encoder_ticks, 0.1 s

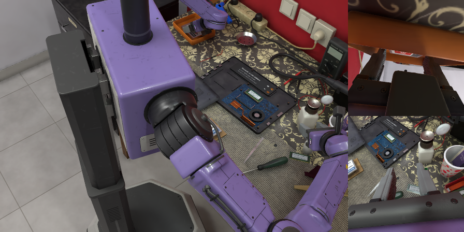R joints 39 64 126 103 101 57 -79, 510 -171 178, 20 79 -57, 97 -24 0, 41. L joints 73 60 62 77 21 97 111, 437 581 24, -16 73 -66, -98 -21 0, 75. Torso joints 786. Base. Camera -107 -685 1096, 21 59 -78, 94 -34 -1
2496,2775,3479,3218,3192,2692,1147,41,2883,2727,2758,2927,2285,3149,3314,75,786,0,0,2048

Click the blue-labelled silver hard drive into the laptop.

2496,2775,3479,3219,3192,2691,1147,41,2907,2745,2752,2954,2276,3169,3300,75,786,0,0,2048
